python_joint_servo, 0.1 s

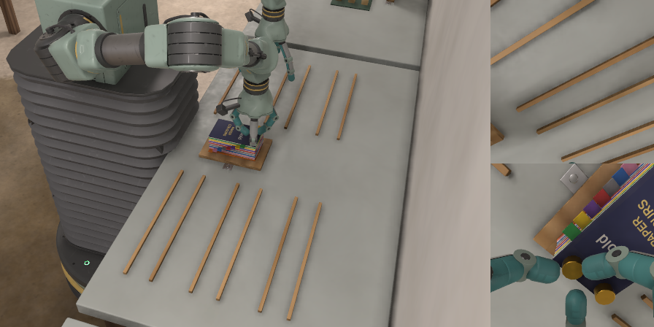R joints 114 16 -126 112 -94 66 142, 433 -64 80, 0 0 -100, -24 97 0, 23, tips 0 -20 133, 18 7 133, -15 12 133. L joints 96 48 -92 125 -121 108 132, 403 208 120, 0 0 -100, 0 100 0, 142, tips 0 83 146, 71 -41 147, -71 -41 147. Torso joints 261. Base. Camera 690 -1065 968, -19 70 -69, 96 29 2
right.servo_j([1.995, 0.283, -2.198, 1.947, -1.637, 1.150, 2.474])
right.gripper.move(0.023)
right.move_thumb(0.000, -0.020, 0.133)
right.move_index(0.018, 0.007, 0.133)
right.move_middle(-0.015, 0.012, 0.133)
left.servo_j([1.668, 0.846, -1.614, 2.184, -2.115, 1.891, 2.299])
left.gripper.move(0.142)
left.move_thumb(0.000, 0.083, 0.146)
left.move_index(0.071, -0.041, 0.147)
left.move_middle(-0.071, -0.041, 0.147)
torso.move(0.261)
base.move(0.000, 0.000, 0.000)

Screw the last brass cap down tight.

right.servo_j([2.015, 0.265, -2.179, 1.934, -1.606, 1.171, 2.237])
right.gripper.move(0.026)
right.move_index(0.018, 0.009, 0.133)
right.move_middle(-0.017, 0.012, 0.133)
left.move_thumb(0.000, 0.082, 0.146)
